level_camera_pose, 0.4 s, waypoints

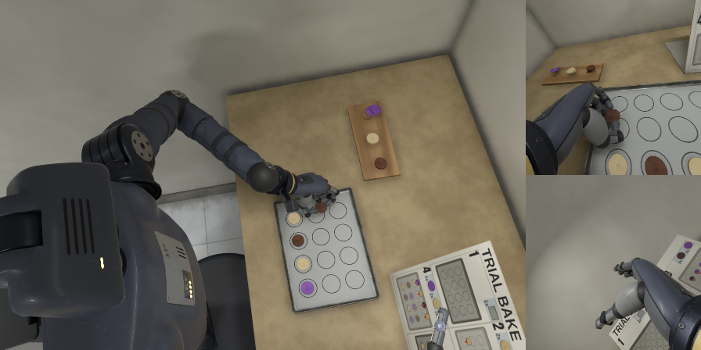R 244 722 6, 62 -17 76, 76 -11 -65, 96, tips 15 -12 123, 21 106 124, 4 106 125, -13 107 122, -28 104 102. L 28 1061 335, 21 91 -35, -87 1 -49, 14, tips 17 -25 107, 17 -65 108, 6 -43 69, -10 -41 61, -22 -40 56. Camera 1091, -11 92 38, 99 12 0
R561680251562483576576489435096t500500500i500500500m500500500r500500500l500500500 L507765334521591465413501451014t500500500i500500500m500500500r500500500l500500500

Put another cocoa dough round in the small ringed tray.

R561680251562483576576489436096 L503771331518593467413500451012t500500499i500502499
